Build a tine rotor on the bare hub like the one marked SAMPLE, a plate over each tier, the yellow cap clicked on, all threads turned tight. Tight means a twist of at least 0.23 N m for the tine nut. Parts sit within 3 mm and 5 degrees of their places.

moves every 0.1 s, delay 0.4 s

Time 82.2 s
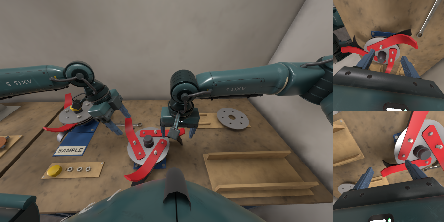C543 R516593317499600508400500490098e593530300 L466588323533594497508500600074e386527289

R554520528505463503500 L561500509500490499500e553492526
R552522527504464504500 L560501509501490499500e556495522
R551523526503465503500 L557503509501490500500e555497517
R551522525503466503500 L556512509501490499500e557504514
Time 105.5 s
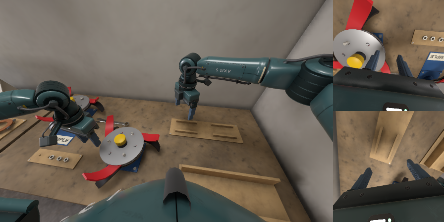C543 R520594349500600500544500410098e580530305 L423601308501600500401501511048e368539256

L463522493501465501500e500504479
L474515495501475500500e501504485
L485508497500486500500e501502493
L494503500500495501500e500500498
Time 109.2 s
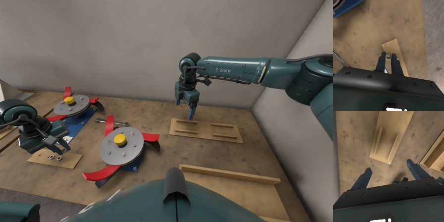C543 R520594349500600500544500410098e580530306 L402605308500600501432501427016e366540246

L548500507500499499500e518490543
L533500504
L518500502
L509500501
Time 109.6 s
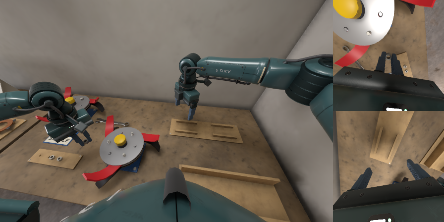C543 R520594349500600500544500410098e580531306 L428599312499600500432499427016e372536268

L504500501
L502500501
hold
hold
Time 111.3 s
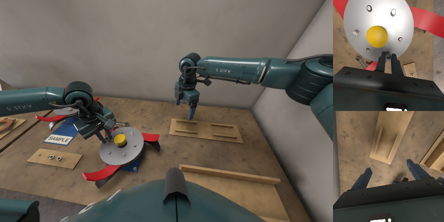C543 R520594349500600500544500410098e580530305 L439602315500600500433500426016e376535277

L500504500
hold
hold
L500501500500523500500
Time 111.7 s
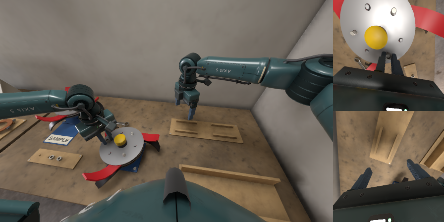C543 R520594349500600500544500410098e580530305 L440605315500600500433500426016e377536278

L499501500500546500500
L499501500500555500500e501498500
L499501500500555501500
L499500500500555501500
L500500500500556500500
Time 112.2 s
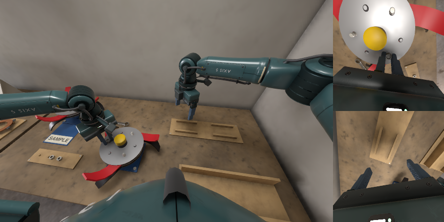C543 R520594349500600500544500410098e580530306 L440605315500600500418500443016e377536278

L500500500500555500500e500497500
L500500500500555501500
L500500500500555501500
L500500500500555501500
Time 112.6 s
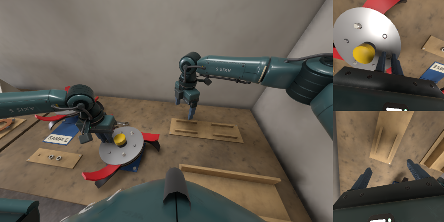C543 R520593349500600500544500410098e580530305 L440604315500600500402500522016e376535278

L500500500499555501500
L500500500499555501500e500496501
L500500500500554500500
L500500500499555500500
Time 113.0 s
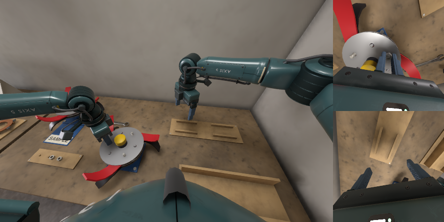C543 R520594349500600500544500410098e580531305 L439605315500600500450500587016e377536278

L500500500499555501500
L500500500499555500500
L500500500499555500500e500497500
L500500500499555501500
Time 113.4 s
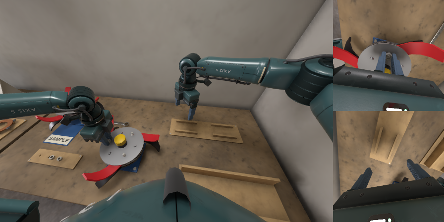C543 R520594349500600500544500410098e580531305 L439605315500600500529500596016e377535278

L500500500499555501500
L500500500499555500500
L500500500499555500500e501498501
L499500500499551501500
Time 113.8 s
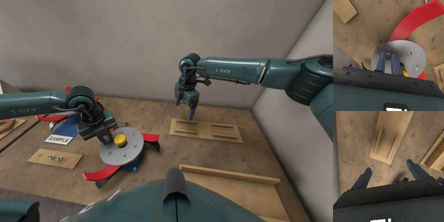C543 R520594349500600500544500410098e580530305 L439605315500600500590500543016e377534278

L499500500500532501500
hold
hold
L499500500500500500500
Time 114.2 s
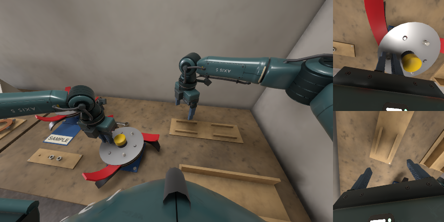C543 R520594349500600500544500410098e580530305 L440605315500600500593500464016e377534278

hold
hold
L499500500500500500510
L499500500500500500509
hold
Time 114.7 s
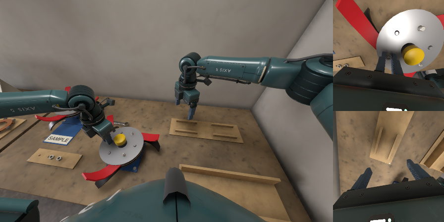C543 R520593349500600500544500410098e580530305 L440605315500600500584500446016e377534278

hold
L501500500500495500500
L500500500500475500500
L500500500501454500500e500498500
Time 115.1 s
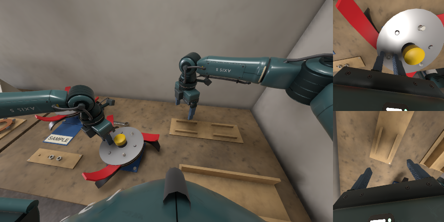C543 R520593349500600500544500410098e580530305 L439605315500600500584500446025e377534278

L500500500501444500500
L501500500500443500500
L500500500500442500500
L500500500501442500500e500499500
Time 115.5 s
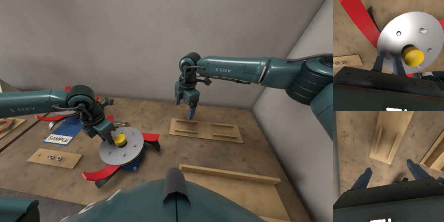C543 R520593349500600500544500410098e580530305 L439605315500600500595500470025e377534278

L500500500501441500500
L500500500500442499500
L500500500500442499500
L499500500500443500500e499499499
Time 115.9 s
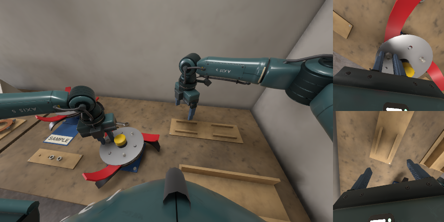C543 R520594349500600500544500410098e580530305 L440605315500600500585500553025e377535278

L500500500501442500500
L501500500501441500500
L500500500500442500500e501499501
L499500500500442500500
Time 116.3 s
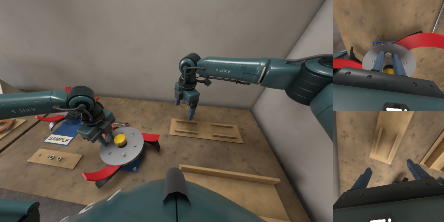C543 R520594349500600500544500410098e580531305 L439605315500600500515500599025e377535278

L500500500501441500500
L500500500501442500500
L500500500500442500500e499498500
L500500500500441499500
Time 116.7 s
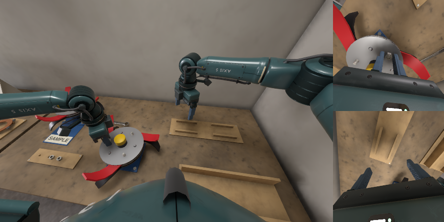C543 R520593349500600500544500410098e580530305 L439605315500600500434500575025e377535278

L500500500501441500500
L500500500501442500500
L500500500500442500500e500499500
L500500500500442500500
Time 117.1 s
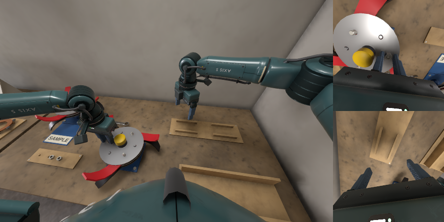C543 R520594349500600500544500410098e580531305 L439605315500600500400500497025e377536278

L500500500500442500500
L500500500500446500500
L500500500500466500500
L500500500501487500500
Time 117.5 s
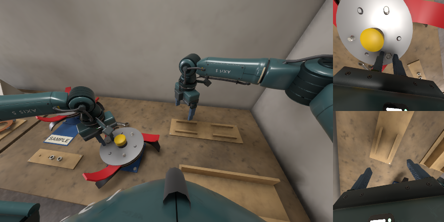C543 R520594349500600500544500410098e580530305 L439605315500600500438500422025e377536278

hold
L500500500
L500500500499500500488
hold
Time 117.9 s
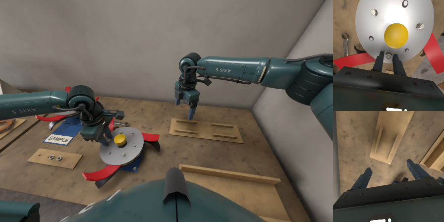C543 R520594349500600500544500410098e580530305 L439605315500600500496500400025e377537278

hold
hold
L500500500500505500500
L500500500500525500496e500496500
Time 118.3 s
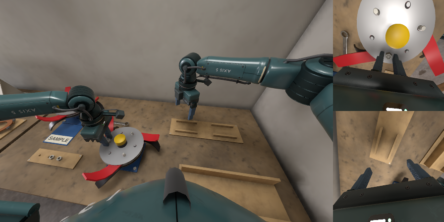C543 R520594349500600500544500410098e580530305 L439605315500600500497500400018e377537278

L500500500500546500500
L500500500500556500500
L500500500500557500500
L500500500500558500500e502498501
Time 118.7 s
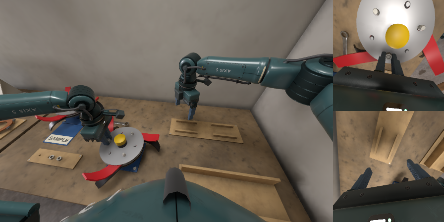C543 R520594349500600500544500410098e580530305 L439605315500600500489500401016e377536278

L500500500499559500500
L500500500499558501500
L500500500500558501500
L500500500500559500500e499497499
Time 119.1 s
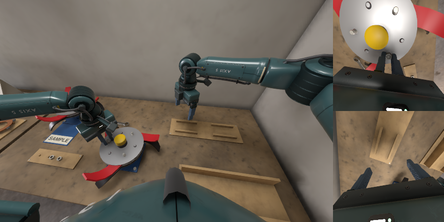C543 R520594349500600500544500410098e580531305 L439605315500600500420500441016e377536278

L500500500499558500500
L499500500499558501500
L499500500500558500500
L499500500500558500500e501498500
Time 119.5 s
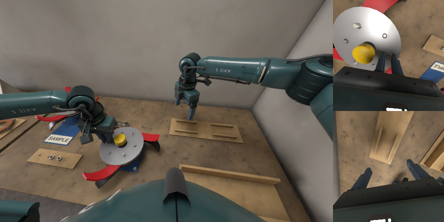C543 R520594349500600500544500410098e580530305 L440605315500600500403500523016e377535278

L499500500500558501500
L499500500500558501500
L499500500500558501500
L499500500500558501500e500497500
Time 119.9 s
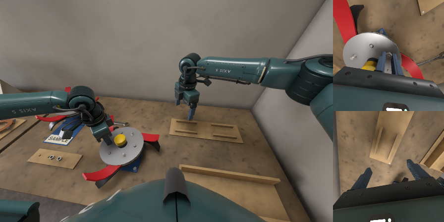C543 R520594349500600500544500410098e580531305 L440605315500600500455500589016e377535278

L499500500499558501500
L499500501499558501500
L499500501500558501500
L499500501500558500500e499498499
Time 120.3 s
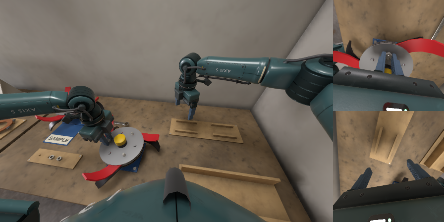C543 R520594349500600500544500410098e580530305 L440605315500600500540499592016e377535278

L499500501500559500500
L499500501500558501500
L500500501500554501500
L500500501500534501500
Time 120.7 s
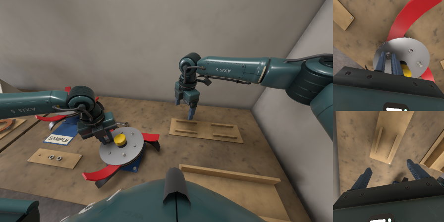C543 R520594349500600500544500410098e580530306 L440605315500600500596500529016e377535278

L500500501500512500500
hold
hold
L500500501500500500510
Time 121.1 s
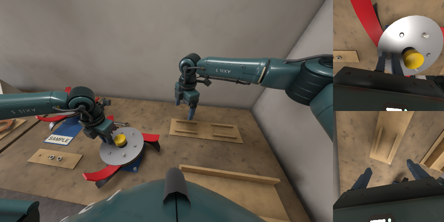C543 R520594349500600500544500410098e580531306 L440606315500600500587500451016e377535278

L500500501500500500508
hold
hold
L500500499500496500500e502496501
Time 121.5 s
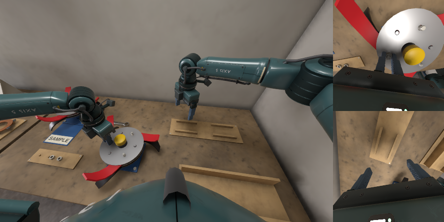C543 R520594349500600500544500410098e580531306 L439606315500600500584500446017e377535278

L500500500500476500500
L500499500501454500500
L500500500501443500500
L500500500500442500500e499500500
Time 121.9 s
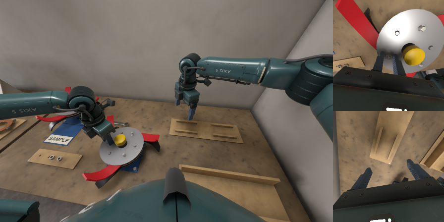C543 R520594349500600500544500410098e580531305 L439605315500600500585500447024e377534278

L500500500500442499500
L500501499500441500500
L500501499500442500500e501499501
L500500500501442500500
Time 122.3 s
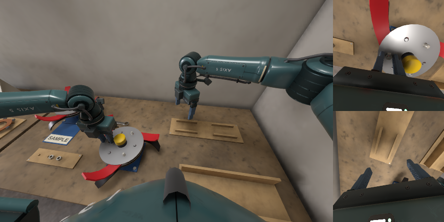C543 R520593349500600500544500410098e580530305 L439605315500600501599500511024e377534278

L500499501501442500500
L500500500500441499500
L500500500501441499500e501499500
L500500500501443500500
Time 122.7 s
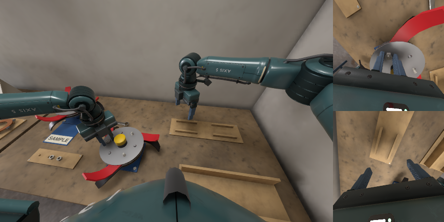C543 R520594349500600500544500410098e580530305 L439605315500600500555500583024e377535278

L500500500500442500500
L500500500500442500500
L500500500500442500500e501500501
L500500500501442500500
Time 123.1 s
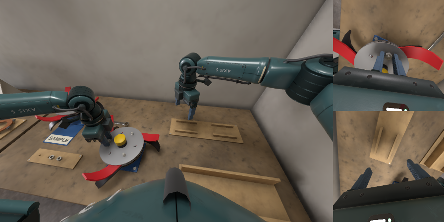C543 R520594349500600500544500410098e580530305 L439605315500600500471500596024e377535278

L500500500501442500500
L500500499500441500500e500501500
L500500500500441500500
L500500500501442500500e499499499
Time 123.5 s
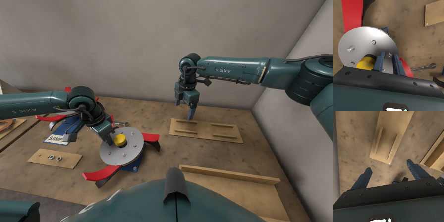C543 R520594349500600500544500410098e580530305 L440605315500600500408500540024e377535278

L500500500501442500500
L500500500500442500500
L500500500500441499500e499499499
L500500500501446499500
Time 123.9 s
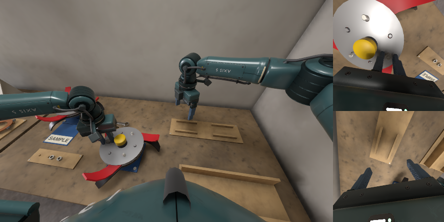C543 R520594349500600500544500410098e580531305 L439605315500600500411500455024e377536278

L500500500500466500500
hold
hold
hold
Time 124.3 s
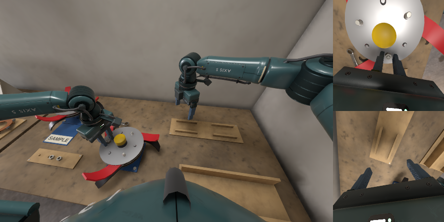C543 R520594349500600500544500410098e580530305 L439605315500600500476500403024e376536278

L500500500500500500489
hold
hold
hold
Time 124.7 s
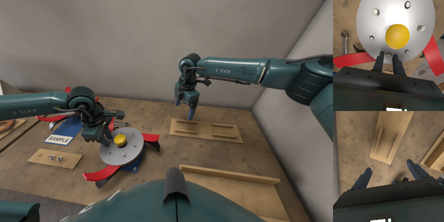C543 R520594349500600500544500410098e580531305 L439606315500600500496500400024e377536278

L500500500500513500500
L500500500500536500496
L500500500500552500500
L500500500500557500500e499497499
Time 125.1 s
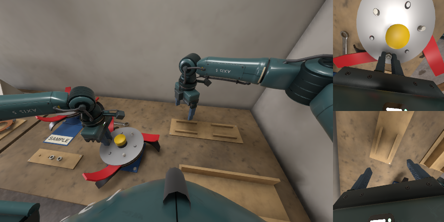C543 R520594349500600500544500410098e580531305 L439606315500600500496500400016e377536278

L500500500500559500500
L500500500500559501500
L500500500500558501500
L499500500499558501500e501498501
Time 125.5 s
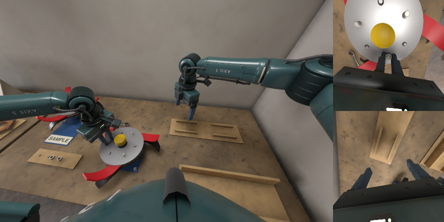C543 R520594349500600500544500410098e580531305 L439606315500600500435500424016e377536278

L499500500499558500500
L499500500500558500500
L499500500500559501500e502497502
L499500500500559501500
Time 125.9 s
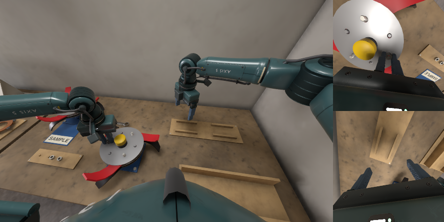C543 R520594349500600500544500410098e580530305 L440605315500600500400500502016e377536278

L499500500500559501500
L499500500499557501500
L499500500499558501500e502498502
L499500500500559500500
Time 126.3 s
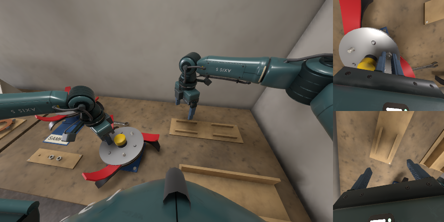C543 R520594349500600500544500410098e580530305 L440605315500600500438500578016e377535278

L499500500500558500500
L499500500499558501500e500498501
L499500500499558501500
L499500500500559501500
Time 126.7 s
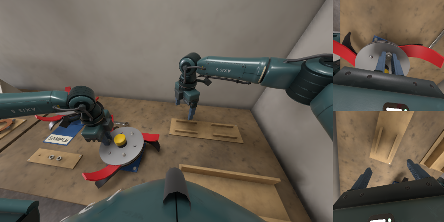C543 R520593349500600500544500410098e580530305 L439605315500600500519500598016e377535278

L499500500500558501500e500498500
L499500500499558501500
L499500500499558501500
L499500500500558501500
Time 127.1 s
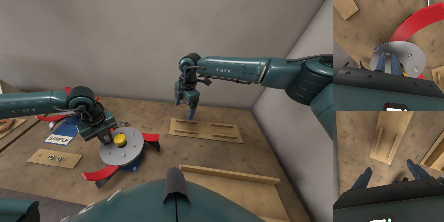C543 R520594349500600500544500410098e580530305 L439605315500600500588500548016e377535278

L499500500500545500500e501497500
L499500500500523500500
hold
hold
